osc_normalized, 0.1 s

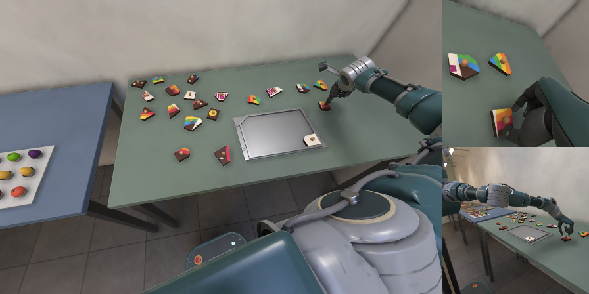R 463 -686 46, 1 0 -100, 50 -87 0, 14, tips 15 26 124, 15 68 126, 6 44 74, -10 41 66, -21 39 60. Base. Head -22 58. Camera 116 -33 572, 49 -19 -85, -38 -93 0

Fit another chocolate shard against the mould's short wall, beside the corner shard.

[0.002, -0.004, -0.024, 0.000, 0.000, 0.000, 0.77, 0.000, 0.013, 0.000, 0.000, -0.015, 0.000, 0.000, 0.000, 0.000, 0.000, 0.000, 0.000, 0.000, 0.000, 0.000, 0.000, 0.000, 0.000, 0.000, 0.000]
